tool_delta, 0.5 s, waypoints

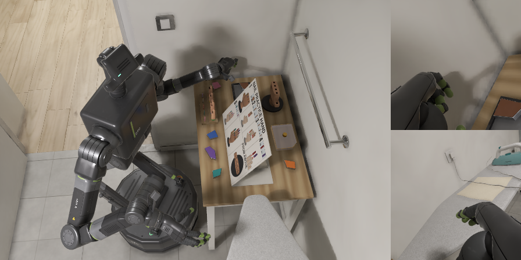R -44 1231 457, 77 52 37, 47 -8 -88, 96, tips 15 -12 123, 21 106 124, 4 106 125, -13 107 122, -28 104 102. L 130 1413 1356, 23 93 29, -53 37 -76, 32, tips 16 -15 108, 16 -80 109, 7 -44 74, -10 -40 66, -21 -39 59. Base. Camera 1525, -4 82 57, 100 5 0

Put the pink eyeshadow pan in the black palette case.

R500500500 L466512471505497536499t500501502i499499500m500500500r500500500l500500500 B500500500
